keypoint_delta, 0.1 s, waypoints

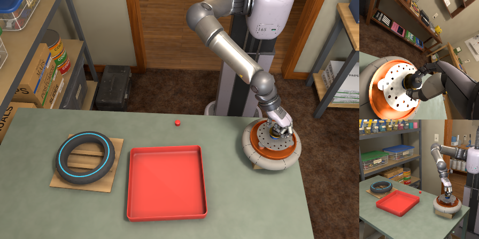R 323 821 544, -2 100 0, 79 1 -61, 40, tips 13 13 104, 20 66 105, 6 65 105, -9 34 54. Base. Camera 984, 0 81 58, 100 0 0

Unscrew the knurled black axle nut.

R500500500535500527474498476t500500500i500499500m500500501r500500501 B500501500
